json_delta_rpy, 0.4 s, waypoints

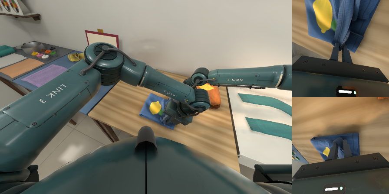R 471 -157 845, 15 33 -93, -38 -85 -37, 18. L 341 -103 847, 14 34 -93, -37 -85 -37, 12. Base. Head 0 49. Camera 107 0 1289, 66 0 -75, 0 -100 0

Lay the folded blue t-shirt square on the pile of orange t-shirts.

{"right": {"position": {"x": -3.8, "y": -6.4, "z": -0.5}, "rotation": {"roll": 0.0, "pitch": -0.1, "yaw": 0.0}, "grip": 0.31}, "left": {"position": {"x": -2.7, "y": -6.5, "z": -0.3}, "rotation": {"roll": 0.1, "pitch": 0.0, "yaw": 0.1}, "grip": 0.30}, "base": {"forward": 0.1, "left": 0.2, "turn_left": 0.0}}
